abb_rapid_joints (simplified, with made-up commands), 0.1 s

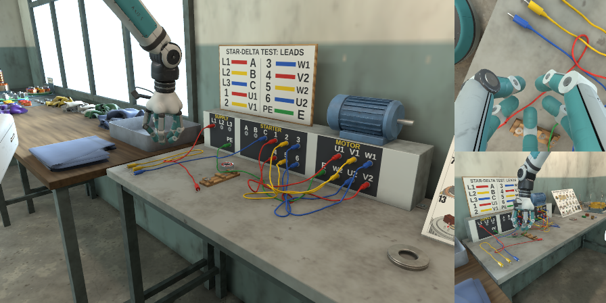R joints -29 35 100 16 43 24, 531 315 132, -4 19 -98, 99 -11 -6, 30, tips 0 -23 147, 22 -7 147, 14 19 147, -14 19 146, -22 -7 147. Torso joints 701. Camera 290 -667 403, 40 86 -31, 91 -42 -1
MoveAbsJ [-29.0,34.8,99.8,15.7,43.1,24.4], v10, fine, tool0;
g_MoveTo 30.1;
Set_thumb [0.0,-22.9,146.6];
Set_index [21.9,-7.2,147.0];
Set_middle [13.7,18.5,146.6];
Set_ring [-13.6,18.7,146.5];
Set_little [-21.6,-7.0,146.7];
Set_torso [701.5];

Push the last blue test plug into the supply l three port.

MoveAbsJ [-37.6,38.0,98.5,5.3,42.6,24.8], v500, fine, tool0;
Set_thumb [0.0,-22.8,146.8];
Set_index [22.2,-7.2,146.7];
Set_middle [13.7,18.4,146.7];
Set_ring [-13.9,19.2,146.3];
Set_little [-22.2,-7.1,146.5];
